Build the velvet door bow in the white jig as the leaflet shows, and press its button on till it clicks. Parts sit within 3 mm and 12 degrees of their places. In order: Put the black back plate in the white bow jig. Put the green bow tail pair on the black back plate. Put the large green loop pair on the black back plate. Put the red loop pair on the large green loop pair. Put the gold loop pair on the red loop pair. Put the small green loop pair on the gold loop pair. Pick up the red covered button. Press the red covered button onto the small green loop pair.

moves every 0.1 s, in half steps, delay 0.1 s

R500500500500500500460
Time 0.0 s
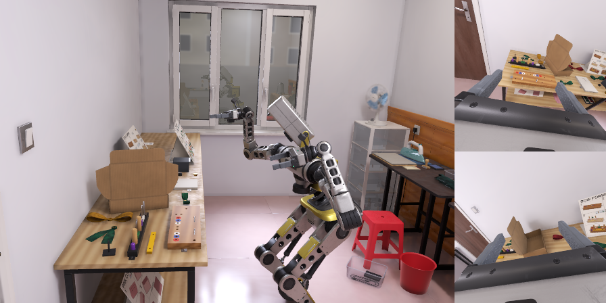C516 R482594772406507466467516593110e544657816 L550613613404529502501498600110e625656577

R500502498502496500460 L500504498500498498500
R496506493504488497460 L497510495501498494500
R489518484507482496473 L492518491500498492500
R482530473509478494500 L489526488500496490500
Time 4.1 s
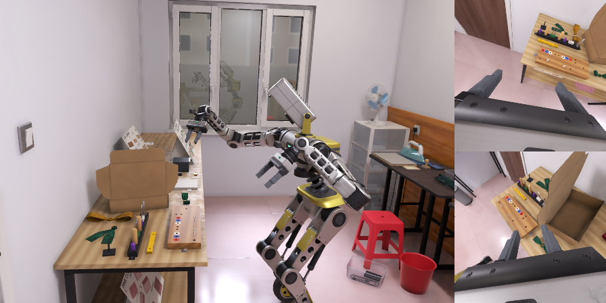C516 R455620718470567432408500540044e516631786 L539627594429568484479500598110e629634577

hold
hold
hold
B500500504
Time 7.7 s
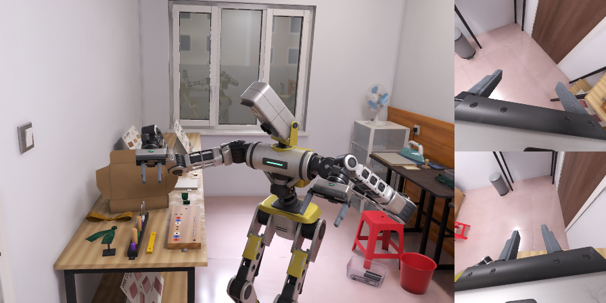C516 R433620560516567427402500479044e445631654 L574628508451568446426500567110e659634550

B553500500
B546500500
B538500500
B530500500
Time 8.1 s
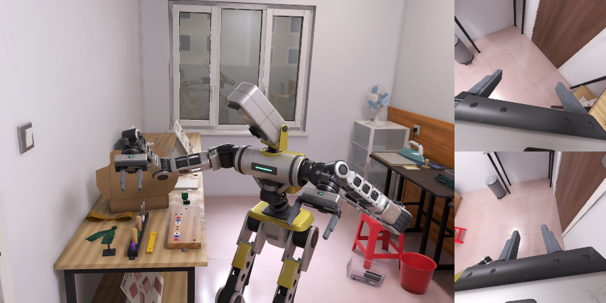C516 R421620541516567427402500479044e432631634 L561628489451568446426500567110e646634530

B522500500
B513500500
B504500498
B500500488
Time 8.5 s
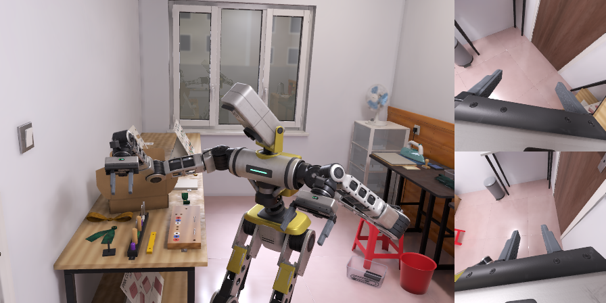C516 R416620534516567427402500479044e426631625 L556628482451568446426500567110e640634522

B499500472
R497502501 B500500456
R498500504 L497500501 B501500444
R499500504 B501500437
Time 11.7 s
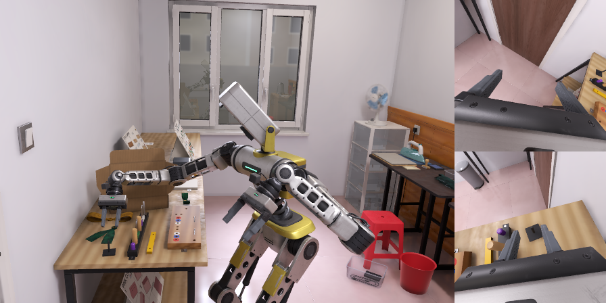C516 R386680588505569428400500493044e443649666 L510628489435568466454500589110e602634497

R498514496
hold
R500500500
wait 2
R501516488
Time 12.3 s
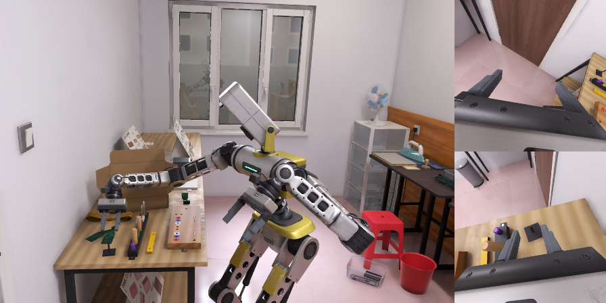C516 R386683587505570428400500493044e443650665 L510628489435568466454500589110e602634497

R502534476500502500500
R502542470500504500500
R500542472
R500540476
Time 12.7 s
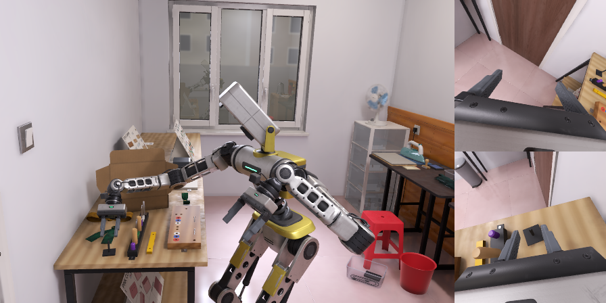C516 R386689583504570428400500494044e444652661 L510628489435568466454500589110e602634497

R501538480500502500500
R501530486
R500524494500502500500
R500512498
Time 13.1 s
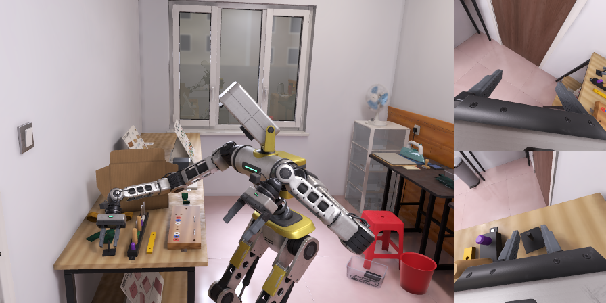C516 R386697579504570428400500495044e445654656 L510628489435568466454500589110e602634497

hold
hold
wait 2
R500500500500500500460
R500500500500500500460
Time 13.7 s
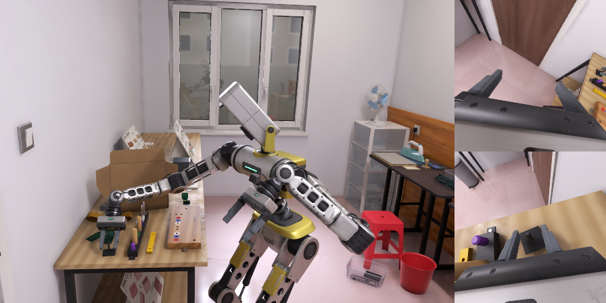C516 R386699578503570428400500496044e445655656 L510628489435568466454500589110e602634497

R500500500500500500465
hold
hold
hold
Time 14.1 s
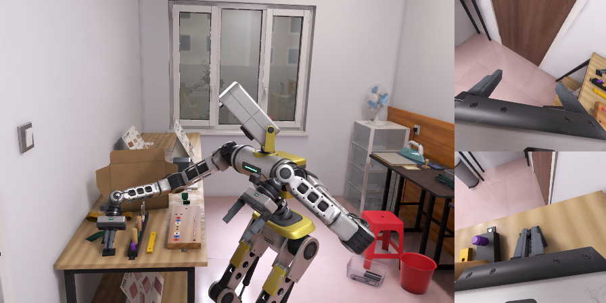C516 R386699578503570428400500496007e445655656 L510628489435568466454500589110e602634497

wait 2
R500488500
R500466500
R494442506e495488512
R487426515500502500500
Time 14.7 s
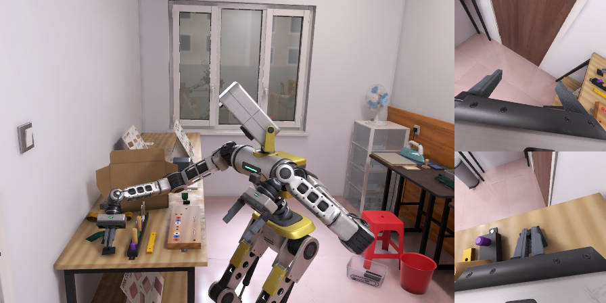C516 R386695578503570428400500496007e445654657 L510628489435568466454500589110e602634497

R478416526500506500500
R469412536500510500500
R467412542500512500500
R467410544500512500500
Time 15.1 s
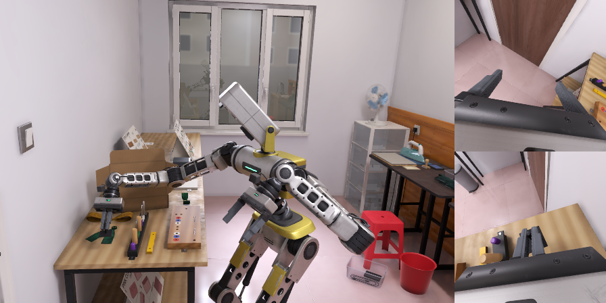C516 R382677584500570428400500500007e442648661 L510628489435568466454500589110e602634497

R469410546498514502500
R471410544498516502500
R473408544500516500500
R475406542500518500500
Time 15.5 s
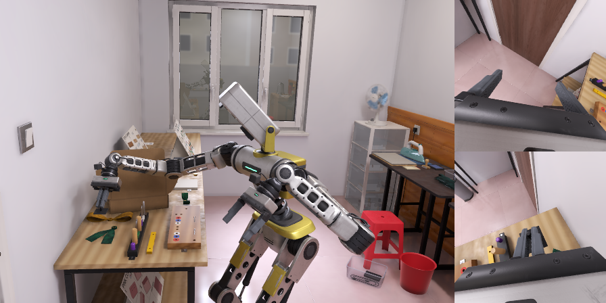C516 R374657594491569428401499511007e439640667 L510628489435568466454500589110e602634497

R477406542500518500500
R479406543500520500500
R483406543498522500500
R487406543498522502500
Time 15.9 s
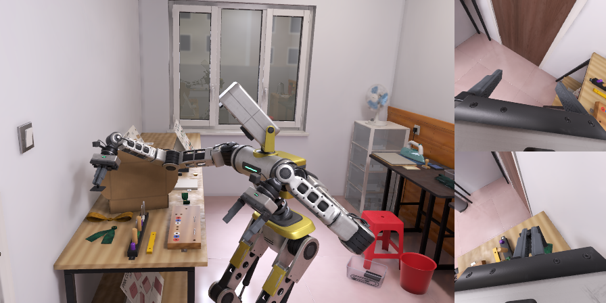C516 R369636603481569430403499525007e437630670 L510628489435568466454500589110e602634497

R487404543500522502500e496460502
R489404543500524500500
R493404544498526500500
R495404546498528500500
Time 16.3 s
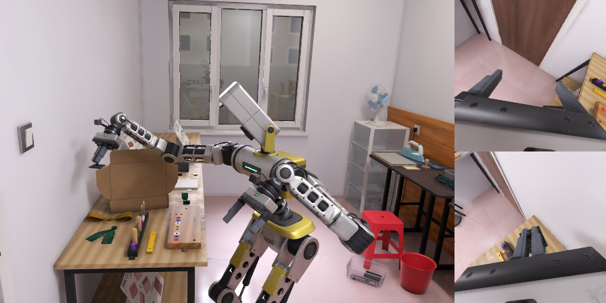C516 R366615613469568434409499542007e437621672 L510628489435568466454500589110e602634497

R495406548500528500500
R496408552500530502500
R496412554498530502500
R496418556498530502500
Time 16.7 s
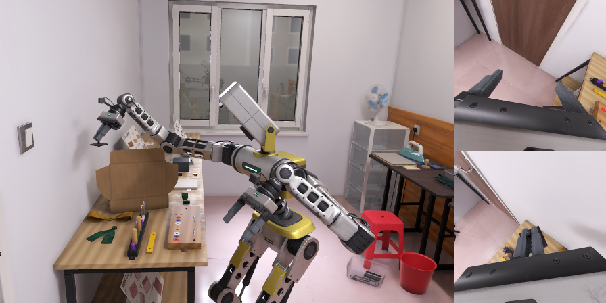C516 R365594624455567442421499561007e437609672 L510628489435568466454500589110e602634497

R494430552500528502500
R492440552500526502500
R491452547498524500500
R491462541498520500500
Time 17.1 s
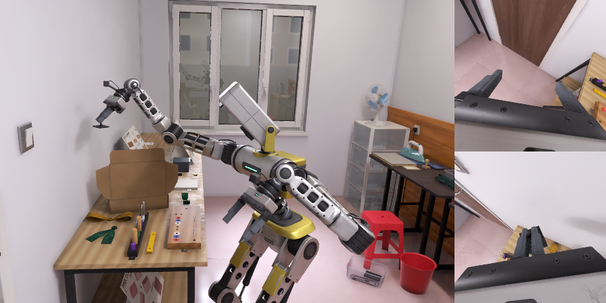C516 R364578636443566452435500576007e439598672 L510628489435568466454500589110e602634497

R492474533500516502500
R492484524500512502500
R495492514500508502500
hold
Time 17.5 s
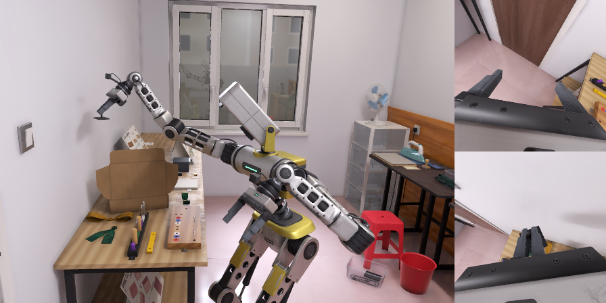C516 R362572643437566459446500584007e440593672 L510628489435568466454500589110e602634497

R500500502500502500500
hold
hold
R503506518500508498500
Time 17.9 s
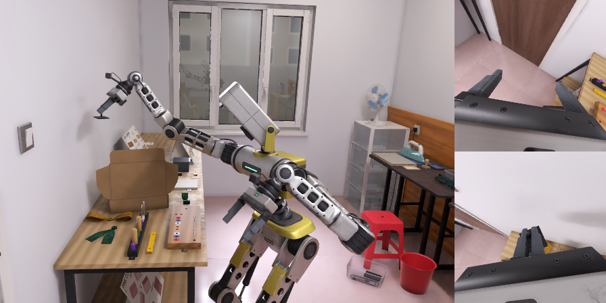C516 R362571644436565460447500585007e440593672 L510628489435568466454500589110e602634497

R507514541502516496500
R511526565502524494500
R514534581500530494500
R519542592500534496500
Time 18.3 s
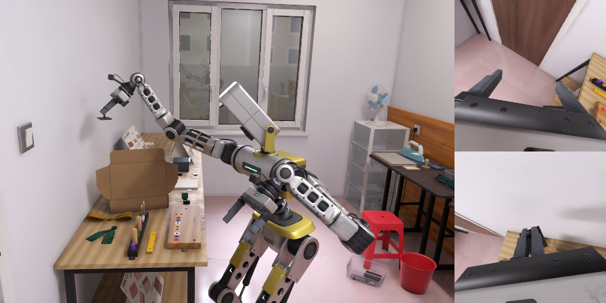C516 R363574652433567468457500590007e441596677 L510628489435568466454500589110e602634497

R525546596500536496500
R529548596498536496500
R531552594498536496500
R533554595500536498500
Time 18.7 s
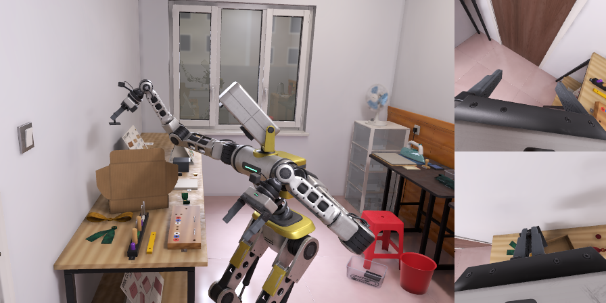C516 R369584673429569487483501599007e446606692 L510628489435568466454500589110e602634497

R535556593500536498500
R536558591498536496500
R538560587498536496500
R538562585500538498500
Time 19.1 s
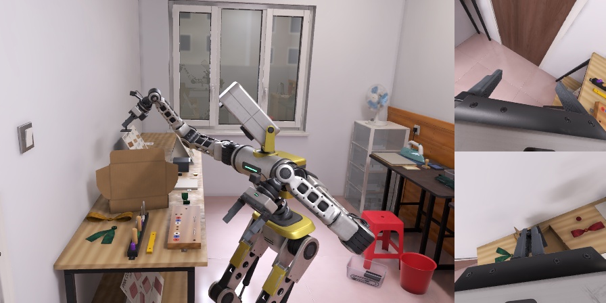C516 R376597694429570507512502599007e459612709 L510628489435568466454500589110e602634497

R540562585500538498500
R540564583498536498500
R542566581498536498500
R542568581500536498500
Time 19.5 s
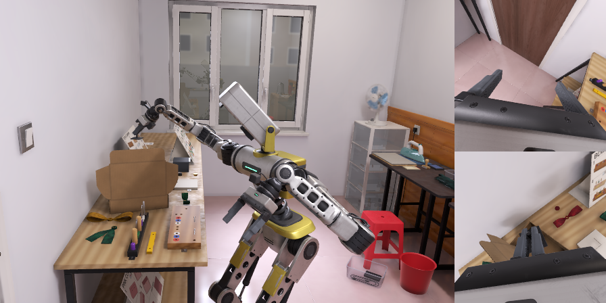C516 R385610713435571527539502592007e477610721 L510628489435568466454500589110e602634497

R543568577500536500500
R543570575500536500500e547496513
R543572575500536498500e541504511
R543574573498538498500
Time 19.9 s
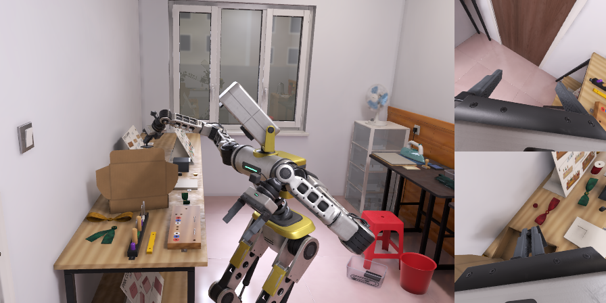C516 R394626730445571543563502577007e491608726 L510628489435568466454500589110e602634497

R543574571500538500500
R543576569500536500500
R543576565500536498500
R542578563500538498500
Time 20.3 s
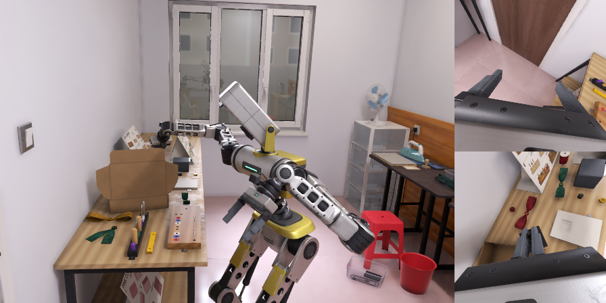C516 R404643747459572557583502556007e497608727 L510628489435568466454500589110e602634497

R540580561502538500500
R538580557502536500500e486514499
R538578553500536498500e480520499
R535576549500536498500
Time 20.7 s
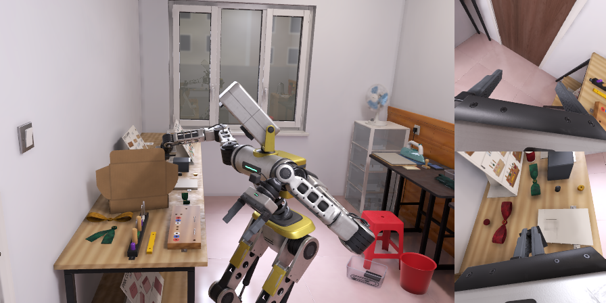C516 R413661760478571567595501531007e496609727 L510628489435568466454500589110e602634497

R529570542502534500500
R524562532502530500500
R520554526502526498500
R515544519502522498500
